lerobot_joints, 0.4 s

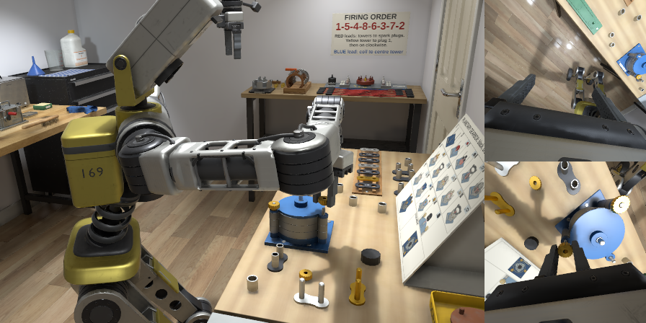R joints 101 42 -93 104 -81 93 -152, 431 -162 945, -1 0 -100, -56 83 0, 27. L joints -10 133 42 84 134 -115 24, 339 340 1230, 0 0 -100, 0 -100 0, 110. Torso joints 342. Base. Camera 54 -972 1366, 21 91 -35, 97 -24 -3
{"right_j1.pos": 100.7, "right_j2.pos": 41.9, "right_j3.pos": -92.6, "right_j4.pos": 104.1, "right_j5.pos": -81.0, "right_j6.pos": 92.8, "right_j7.pos": -152.0, "right_grip.pos": 24, "left_j1.pos": -9.7, "left_j2.pos": 132.8, "left_j3.pos": 41.9, "left_j4.pos": 83.6, "left_j5.pos": 133.9, "left_j6.pos": -115.3, "left_j7.pos": 24.3, "left_grip.pos": 100, "t1.pos": 341.8, "forward.pos": 0.0, "left.pos": 0.0, "turn_left.pos": 0.0}

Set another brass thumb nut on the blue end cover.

{"right_j1.pos": 100.0, "right_j2.pos": 42.2, "right_j3.pos": -92.9, "right_j4.pos": 104.8, "right_j5.pos": -82.1, "right_j6.pos": 91.7, "right_j7.pos": -151.7, "right_grip.pos": 0, "left_j1.pos": -9.8, "left_j2.pos": 132.9, "left_j3.pos": 41.9, "left_j4.pos": 83.7, "left_j5.pos": 133.9, "left_j6.pos": -115.3, "left_j7.pos": 24.3, "left_grip.pos": 100, "t1.pos": 341.8, "forward.pos": -0.2, "left.pos": 0.0, "turn_left.pos": 0.0}
